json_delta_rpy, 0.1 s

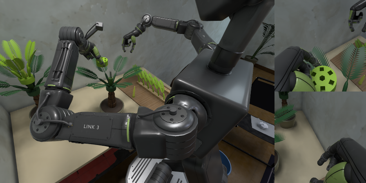R 563 -251 357, -22 33 -92, 85 53 -1, 16, tips 15 26 124, 16 69 125, 7 44 74, -10 40 66, -21 39 60. L 516 20 402, -24 -43 -87, -88 48 0, 35, tips 15 -13 124, 15 -81 125, 7 -45 63, -10 -43 56, -22 -41 51. Base. Camera 28 416 745, 40 -64 -66, -80 -60 9

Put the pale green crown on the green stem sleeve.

{"left": {"position": {"x": 0.0, "y": -0.8, "z": -0.6}, "grip": 0.21}}
